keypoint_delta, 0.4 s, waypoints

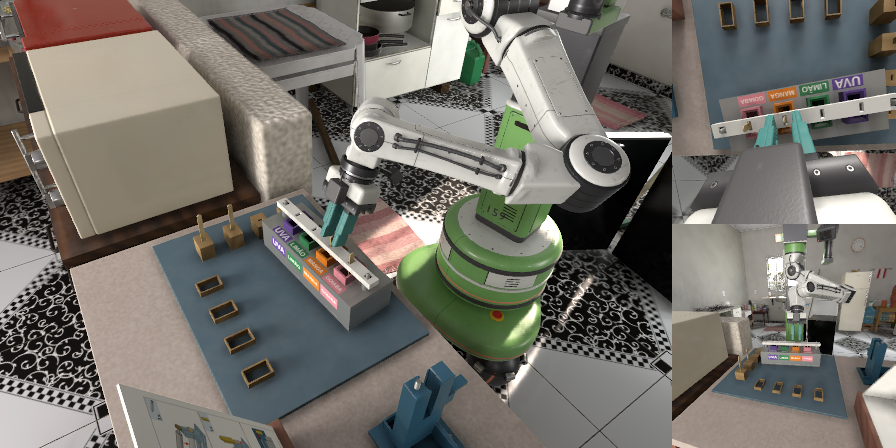R 13 587 636, -29 93 -23, -62 0 78, 24. Base. Camera 724, 2 66 75, 100 -3 0

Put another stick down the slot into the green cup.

R480465509500500500500500500 B500500500
